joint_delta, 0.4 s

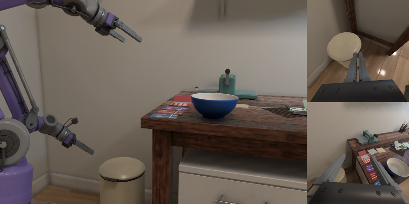R joints 46 -44 59 61 26 124, 326 -362 1016, 82 -38 -42, -43 -90 -3, 80. L joints -19 30 151 38 40 121, 444 -105 508, 45 -62 -64, -81 -59 -1, 4. Torso joints 31. Camera -520 -724 956, 94 30 -18, 31 -95 0

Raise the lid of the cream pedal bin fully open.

L450657594352459693503
